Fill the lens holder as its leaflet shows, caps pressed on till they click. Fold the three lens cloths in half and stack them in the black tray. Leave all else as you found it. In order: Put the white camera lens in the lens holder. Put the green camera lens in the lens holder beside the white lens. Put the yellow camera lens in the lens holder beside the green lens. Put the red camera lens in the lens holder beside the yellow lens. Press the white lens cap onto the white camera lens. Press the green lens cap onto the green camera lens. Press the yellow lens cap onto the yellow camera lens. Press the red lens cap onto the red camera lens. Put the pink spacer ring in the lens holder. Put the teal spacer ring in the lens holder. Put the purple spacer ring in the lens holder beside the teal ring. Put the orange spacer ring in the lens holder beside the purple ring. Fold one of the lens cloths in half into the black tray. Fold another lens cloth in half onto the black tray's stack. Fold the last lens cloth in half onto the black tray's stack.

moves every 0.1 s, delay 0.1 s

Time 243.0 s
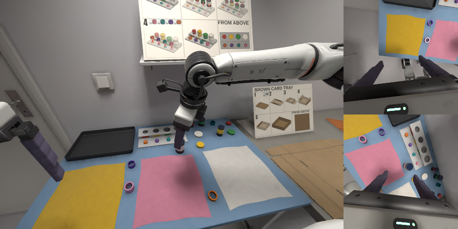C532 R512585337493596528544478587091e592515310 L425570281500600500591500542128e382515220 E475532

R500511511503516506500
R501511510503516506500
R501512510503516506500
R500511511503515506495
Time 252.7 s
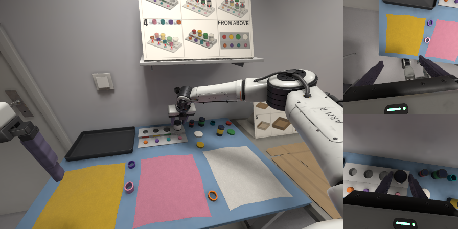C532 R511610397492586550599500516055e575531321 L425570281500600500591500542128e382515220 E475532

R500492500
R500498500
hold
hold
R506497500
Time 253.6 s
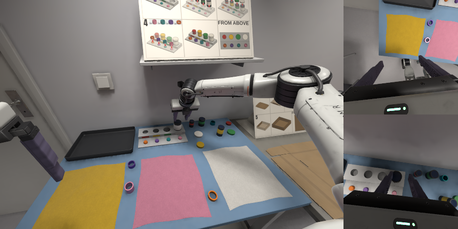C532 R518605398492586550599500516055e583530319 L425570281500600500591500542128e382515220 E475532

R537501516e518502494
R537502517e515503495
R538502517e515506495
R537501518
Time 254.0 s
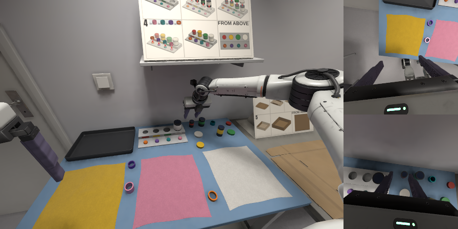C532 R534605405492587549599500516055e590532317 L425570281500600500591500542128e382515220 E475532

R536503517
R531509514
R523514511
R513517506
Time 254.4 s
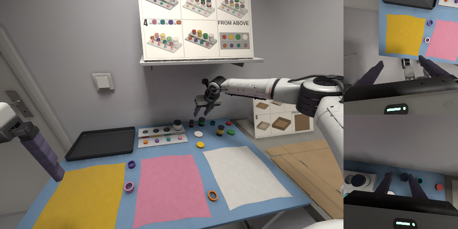C532 R549608412492587549599500516055e593536316 L425570281500600500591500542128e382515220 E475532

R505518502
R500519500
R499518500
R500514500
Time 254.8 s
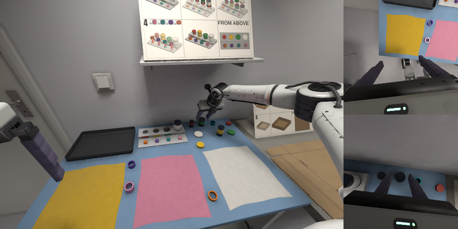C532 R551615413492587549599500516055e593539316 L425570281500600500591500542128e382515220 E475532

R500510500
R500505500
R500502500
hold
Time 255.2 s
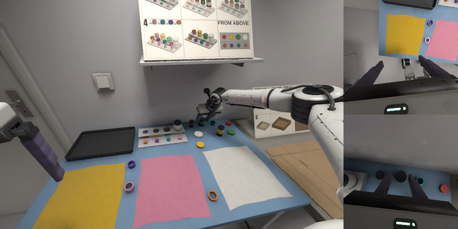C532 R551619413492587549599500516055e592541317 L425570281500600500591500542128e382515220 E475532

R500500500500500500460
R500500500500500500460
R500500500500500500460
hold
R500500500500500500460
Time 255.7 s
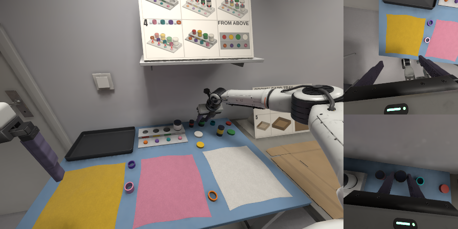C532 R551620413492587550599500516039e592541317 L425570281500600500591500542128e382515220 E475532

R500500500500500500490
R500500500500500500490
R500500500500500500490
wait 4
R500495500
R500488499
R499480497
R496476493
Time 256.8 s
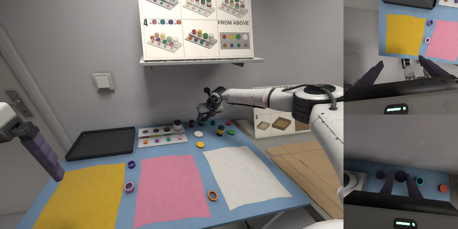C532 R551617412492587549599500516039e593540316 L425570281500600500591500542128e382515220 E475532

R490483481e510487493
R485493469e514490491
R483499463e515493490
R482500463e512496492
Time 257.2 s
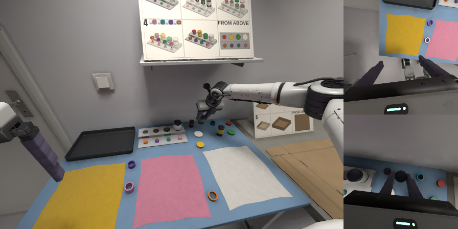C532 R546611403492586550599500516039e599535312 L425570281500600500591500542128e382515220 E475532

R479500465e507497495
R475500467e500495499
R470500473e492495504
R464500480e483494509
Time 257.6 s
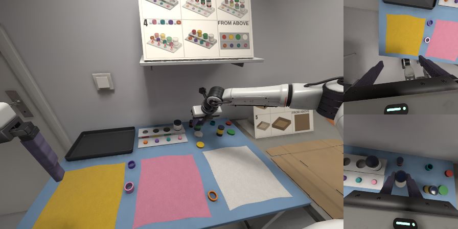C532 R536611388492586550599500516039e599533312 L425570281500600500591500542128e382515220 E475532

R461501486e474493513
R460500491
R459499494
R459500494
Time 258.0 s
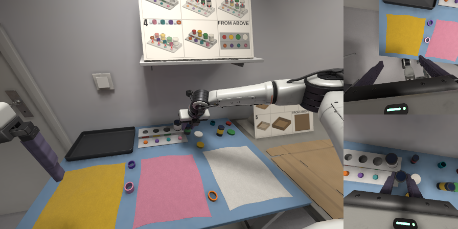C532 R521611383492587550599499516039e590531316 L425570281500600500591500542128e382515220 E475532

R458500494
R460499495
R468499495e471497506
R477499496e480497503
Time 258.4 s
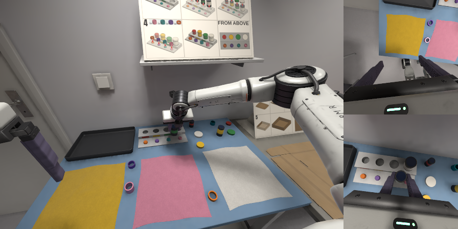C532 R502611380492587549599499516039e573530321 L425570281500600500591500542128e382515220 E475532

R488499498500499501500e491498501
R496500500
hold
hold
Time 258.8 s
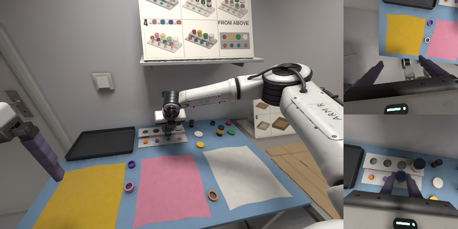C532 R497611379491587549599500517039e570529322 L425570281500600500591500542128e382515220 E475532

R500500505
R499500512
R496500519
R495500524
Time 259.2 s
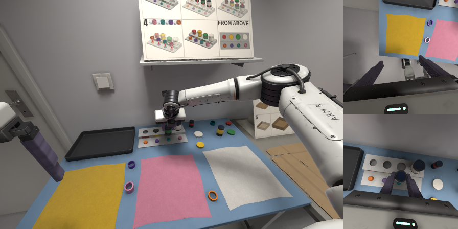C532 R497611382491587549599500517039e569530322 L425570281500600500591500542128e382515220 E475532

R495501526
R496502524
R497504515
R499506506
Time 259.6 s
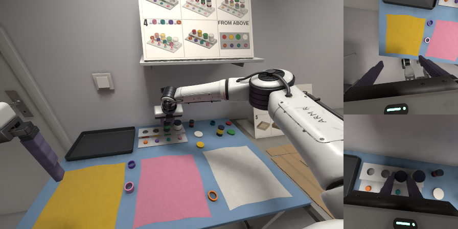C532 R495611392492587549599500517039e563533323 L425570281500600500591500542128e382515220 E475532

R499507501
R500506500
R500505500
hold
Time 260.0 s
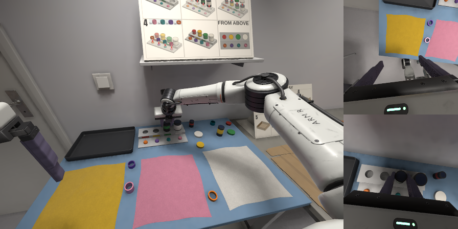C532 R494614394491587549599500517039e562535324 L425570281500600500591500542128e382515220 E475532

R500502500
hold
hold
hold
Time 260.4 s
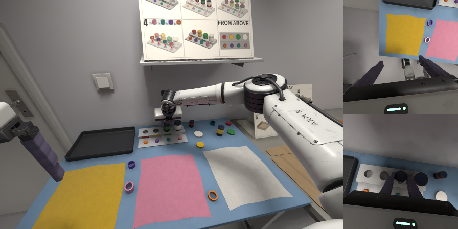C532 R494615394491587549599500517039e562536324 L425570281500600500591500542128e382515220 E475532

R500500500
R500501500
R500503500
R500505500
R500505500
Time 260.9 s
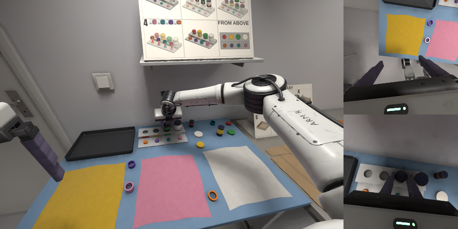C532 R494617394491587549599500517039e562536324 L425570281500600500591500542128e382515220 E475532

R500504500
R500503500
R500502500
hold
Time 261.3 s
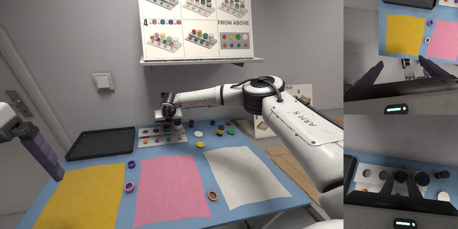C532 R494618394491587549599500517039e562537324 L425570281500600500591500542128e382515220 E475532

hold
R500502500500500500510
R500502500500500500508
hold
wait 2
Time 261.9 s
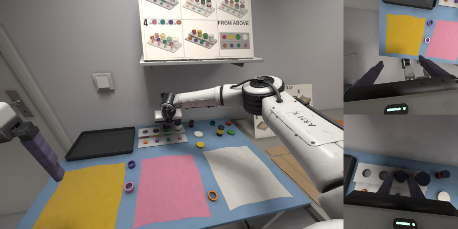C532 R494619394492587549599500517047e561537324 L425570281500600500591500542128e382515220 E475532

hold
R501495500
R501486500
R500479500
R499478500
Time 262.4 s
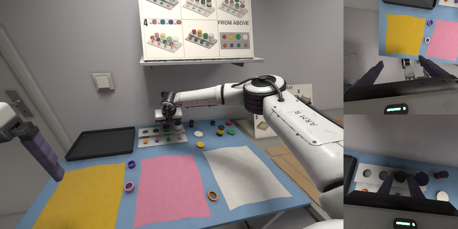C532 R495616394492587549599500517047e562536324 L425570281500600500591500542128e382515220 E475532

R500484500
R500492500
hold
hold
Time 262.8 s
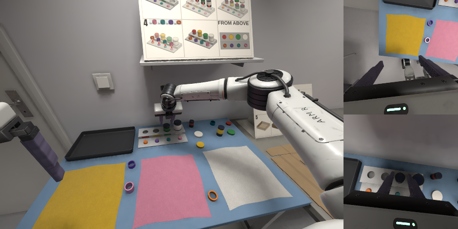C532 R495609394491587549599500517047e563533323 L425570281500600500591500542128e382515220 E475532

R504497492
R509493484500501500503e514489497
R520490481e526486494
R530490481
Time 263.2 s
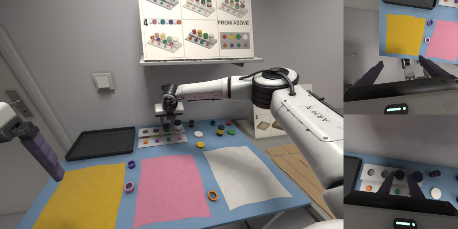C532 R497608390492587549599500516047e566531322 L425570281500600500591500542128e382515220 E475532

R539495486
R543498493
R545499496
R545499496
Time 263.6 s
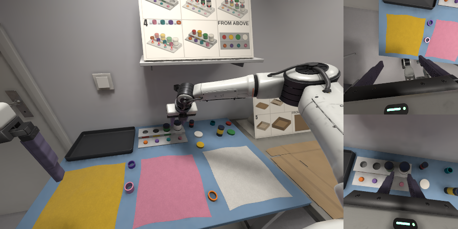C532 R512605385491586550599500516047e583529318 L425570281500600500591500542128e382515220 E475532

R545499496
R544500496e535504481
R544500496
R544500497
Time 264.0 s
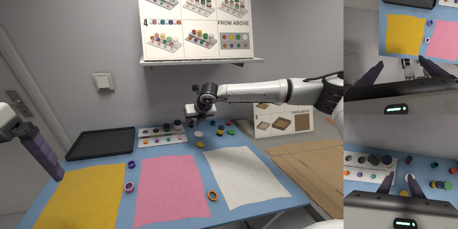C532 R534604382491586550599500516050e604532308 L425570281500600500591500542128e382515220 E475532

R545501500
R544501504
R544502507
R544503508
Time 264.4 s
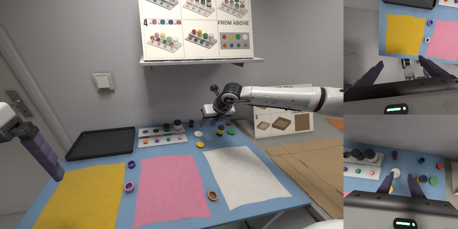C532 R553605383491586549599500516050e616537299 L425570281500600500591500542128e382515220 E475532

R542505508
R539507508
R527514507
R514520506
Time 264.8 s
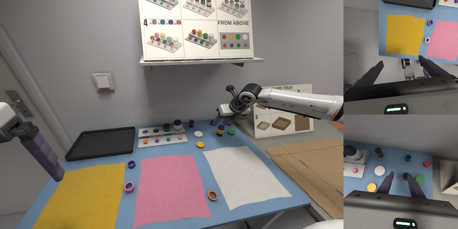C532 R569607386491587549599500516050e621541293 L425570281500600500591500542128e382515220 E475532

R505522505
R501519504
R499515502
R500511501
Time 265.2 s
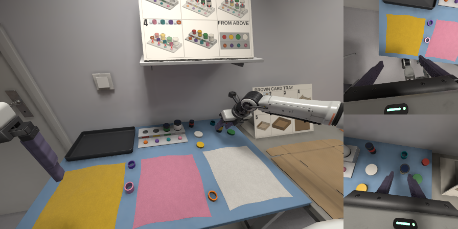C532 R573616388492587549599500516050e620542294 L425570281500600500591500542128e382515220 E475532

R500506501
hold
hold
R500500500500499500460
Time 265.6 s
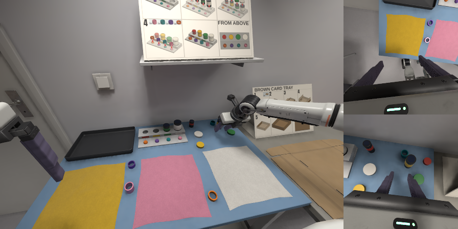C532 R573618389492587549599500516050e620543295 L425570281500600500591500542128e382515220 E475532

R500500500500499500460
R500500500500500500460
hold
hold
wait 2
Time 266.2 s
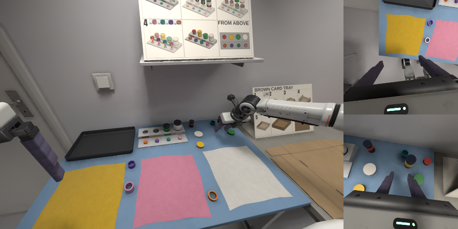C532 R573618389492587549599500517050e620543295 L425570281500600500591500542128e382515220 E475532

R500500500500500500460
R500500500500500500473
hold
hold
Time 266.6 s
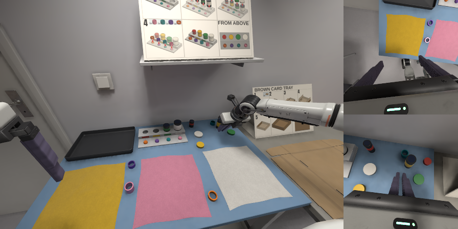C532 R573618389492587549599500517010e620543295 L425570281500600500591500542128e382515220 E475532

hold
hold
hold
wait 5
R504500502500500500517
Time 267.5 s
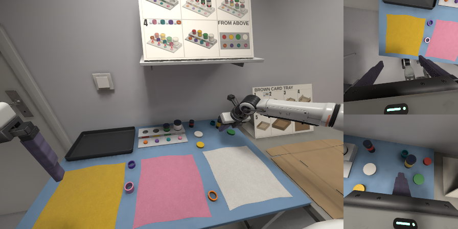C532 R573618389492587549599500517000e620543295 L425570281500600500591500542128e382515220 E475532

R508500505500500500540
R511500507500500500540
R513500509500500500540
R510499511500500500540
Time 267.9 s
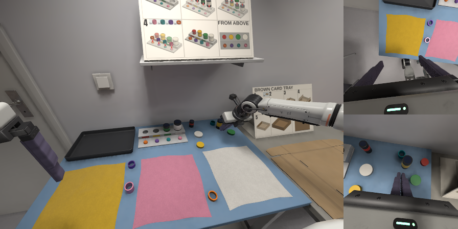C532 R578618391492587549599500517025e620543295 L425570281500600500591500542128e382515220 E475532

R505499513500500500531
R501500517
R498500520
R496500520
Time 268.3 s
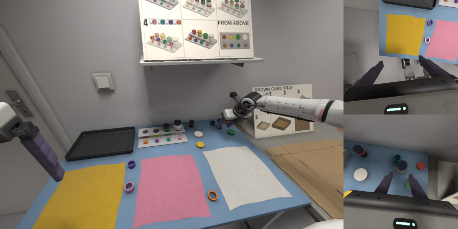C532 R579618397491587549599500517056e617542298 L425570281500600500591500542128e382515220 E475532

R497500518
R498500514
R499500509501500500497
R500500504501500500497
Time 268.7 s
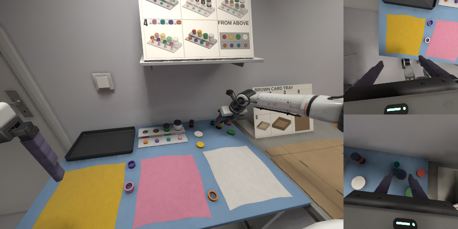C532 R578618404492587549599500517056e611541304 L425570281500600500591500542128e382515220 E475532

R499499501500500500497
hold
R500500500500500500460
R501500500500500500460
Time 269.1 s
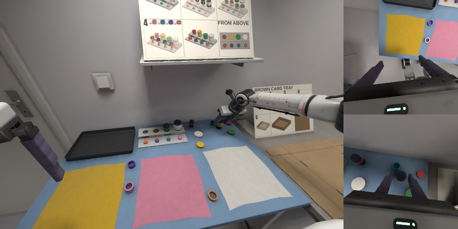C532 R577618405491587549599500517034e611541304 L425570281500600500591500542128e382515220 E475532

R501500499500500500466
hold
R500500500
hold
hold
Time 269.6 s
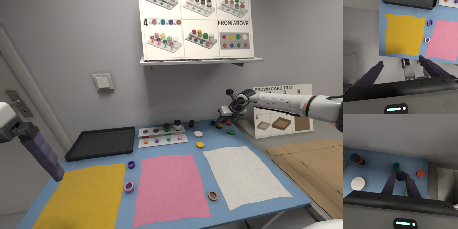C532 R577618405491587549599500517034e611541304 L425570281500600500591500542128e382515220 E475532

hold
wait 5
R500496500
R500491500
R500484500
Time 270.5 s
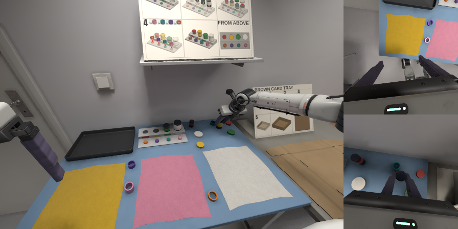C532 R577617405492587549599500517034e611541304 L425570281500600500591500542128e382515220 E475532

R498481499
R495484497e501492498
R492489496
R486494493
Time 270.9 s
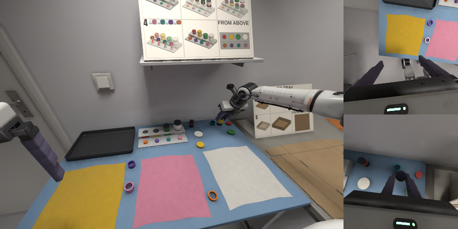C532 R576610404491587549599500517034e612539303 L425570281500600500591500542128e382515220 E475532

R480498490
R472499486
R464499482
R460499480
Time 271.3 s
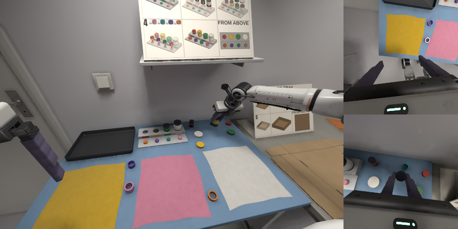C532 R564609398492586550599500517034e611538303 L425570281500600500591500542128e382515220 E475532

R459500479
R458500480e488493509
R457500481e483490512
R457500483
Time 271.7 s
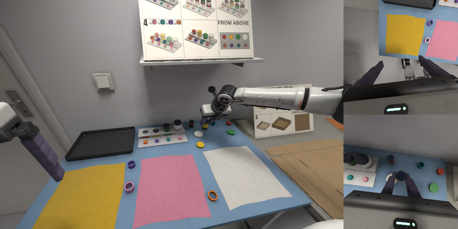C532 R547609390492586550599500517034e608536306 L425570281500600500591500542128e382515220 E475532

R456500485
R455500487
R454500489
R455500491e465492516
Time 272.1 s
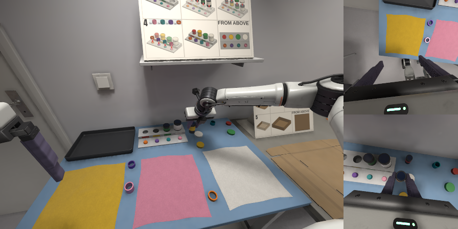C532 R525609384492587549599500517034e594532314 L425570281500600500591500542128e382515220 E475532

R455500493
R454499493
R454500493
R455499494
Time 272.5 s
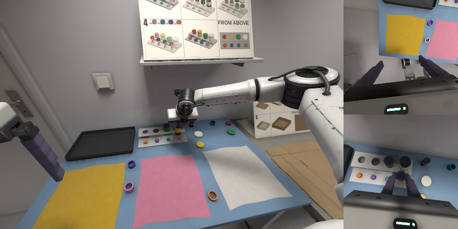C532 R505609381492587549599500516034e578530320 L425570281500600500591500542128e382515220 E475532

R456499494
R461499495e464499505
R467500496e470497502
R473499496e476499501
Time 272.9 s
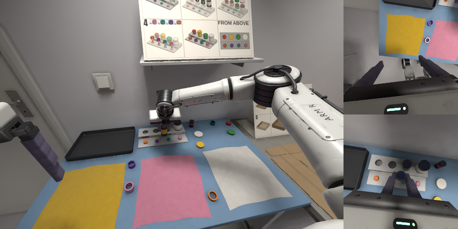C532 R490609379492587549599500516034e566530322 L425570281500600500591500542128e382515220 E475532

R479499497
R486499498
R492500499
hold
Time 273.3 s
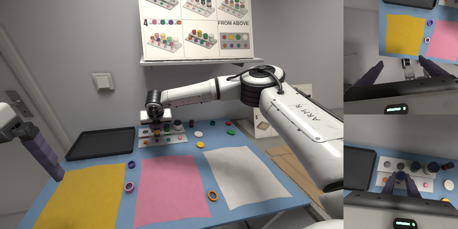C532 R482609377492587549599500517034e556530323 L425570281500600500591500542128e382515220 E475532

R499500500
hold
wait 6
R500500504
R499500509
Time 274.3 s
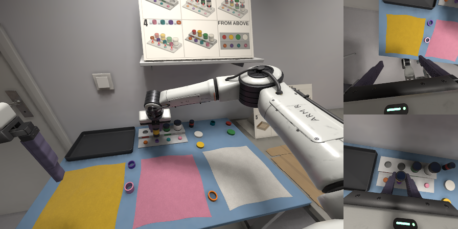C532 R481609378491587549599500517034e556531323 L425570281500600500591500542128e382515220 E475532

R497500515
R496500520
R496500522
R497501520
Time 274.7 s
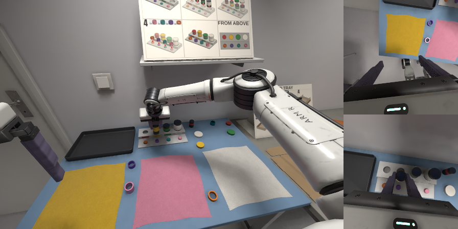C532 R480610385492587549599500517034e553533323 L425570281500600500591500542128e382515220 E475532

R497500515
R498501510
R499503505
R500505502
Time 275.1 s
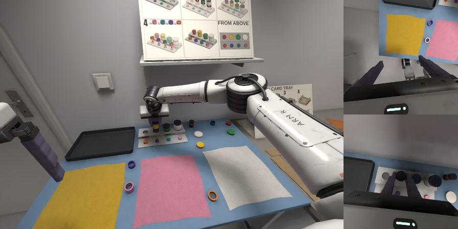C532 R479610391492587549599500517034e550535323 L425570281500600500591500542128e382515220 E475532

R500506501
R500506500
R500506499
R500505499
